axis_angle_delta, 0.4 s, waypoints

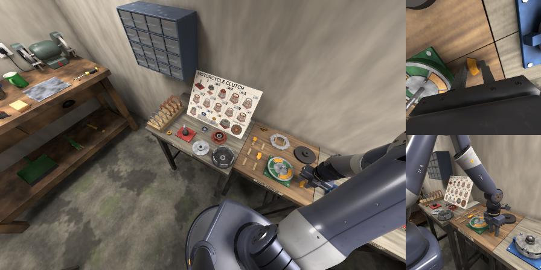R 443 -133 13, 0 0 -100, -12 -99 0, 33. Base. Camera 3 192 715, 49 31 -81, 53 -85 0

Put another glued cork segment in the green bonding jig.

position: 0.1 0.0 0.0; gripper: 1.6
base: 0.0 0.0 0.0
